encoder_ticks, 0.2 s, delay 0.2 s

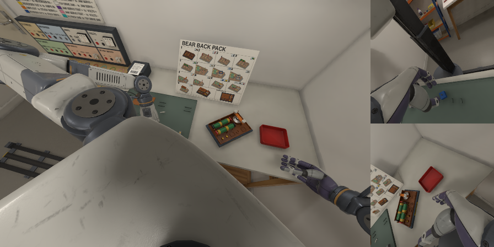R joints 46 69 -69 121 -98 35 -92, 443 -135 146, -18 89 -41, 79 -11 -60, 96, tips 15 -12 123, 21 106 124, 4 106 125, -13 107 122, -28 104 102. L joints 83 110 -122 128 106 -70 -115, 160 375 71, 0 0 -100, 51 86 0, 29, tips 15 -25 125, 24 -69 125, 6 -69 126, -10 -40 66, -21 -39 60. Torso joints 755. Base. Head 47 60. Camera 94 49 629, 33 36 -87, 74 -68 0
2569,2832,1262,3419,929,2447,999,96,15,-12,123,21,106,124,4,106,125,-13,107,122,-28,104,102,2997,3296,662,3500,3255,1256,743,29,15,-25,125,24,-69,125,6,-69,126,-10,-40,66,-21,-39,60,755,0,0,2048,2587,2736

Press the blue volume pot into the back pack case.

2569,2832,1262,3419,929,2447,999,96,15,-12,123,21,106,124,4,106,125,-13,107,122,-28,104,102,3000,3296,659,3501,3249,1248,739,29,15,-25,124,24,-69,125,6,-69,125,-10,-41,65,-22,-39,59,755,0,0,2048,2586,2736
